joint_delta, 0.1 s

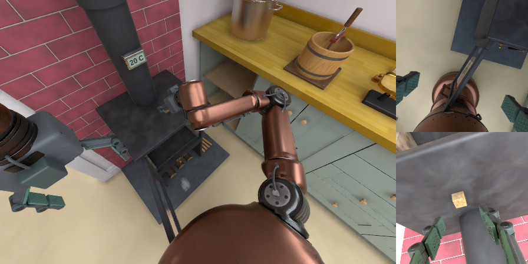R joints 73 75 -32 136 58 -94 72, 706 -258 866, 68 -2 -73, 2 100 0, 66. L joints 153 61 -94 92 -47 100 -117, 507 64 1035, 0 0 -100, 0 -100 0, 138. Torso joints 113. Camera 287 -46 1380, 37 -35 -86, -69 -73 0

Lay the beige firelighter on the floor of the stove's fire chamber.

R487491487487475515493496 L500500500500500500500500
